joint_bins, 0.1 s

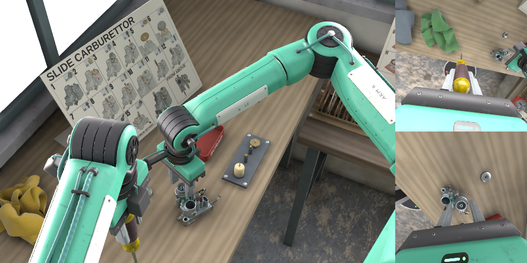R joints 103 25 -102 98 -80 82 -10, 579 -65 83, 1 0 -100, 99 -16 1, 42. L joints 124 42 -90 104 124 -105 81, 483 181 333, -5 -1 -100, 24 -97 0, 31. Torso joints 503. Base. Camera 139 433 1053, 40 -51 -76, -79 -61 -1

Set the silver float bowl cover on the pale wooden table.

127 128 128 128 128 127 127 97 128 128 128 128 128 128 128 0 128 128 128 128
